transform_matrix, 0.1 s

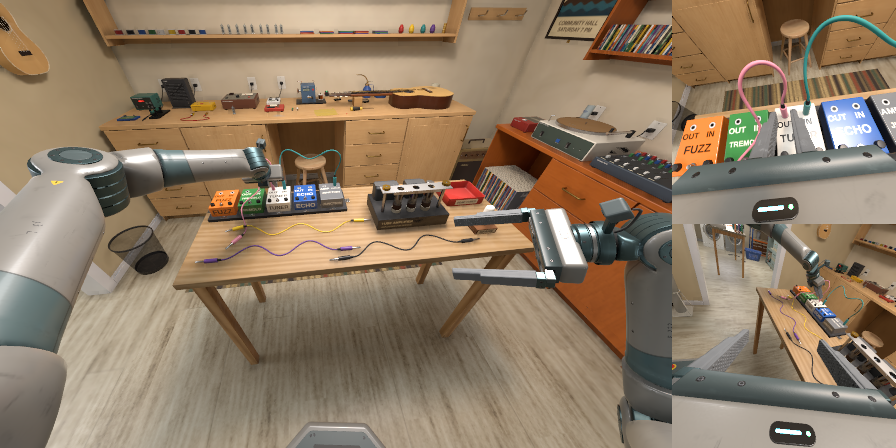R 461 -249 239, 35 84 -42, 94 -32 13, 128. L 908 276 102, 70 11 -71, 15 -99 0, 24. Camera 140 1 580, 75 2 -67, 2 -100 0
right matrix: 0.024 0.938 0.346 0.461 0.440 -0.320 0.839 -0.249 0.898 0.132 -0.420 0.239; gripper: 0.128
left matrix: 0.697 0.154 0.700 0.908 0.108 -0.988 0.111 0.276 0.709 -0.002 -0.705 0.102; gripper: 0.024

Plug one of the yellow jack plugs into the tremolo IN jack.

right matrix: 0.023 0.938 0.346 0.461 0.440 -0.320 0.839 -0.249 0.897 0.133 -0.420 0.239
left matrix: 0.722 0.122 0.681 0.870 0.011 -0.986 0.165 0.271 0.692 -0.112 -0.714 0.144
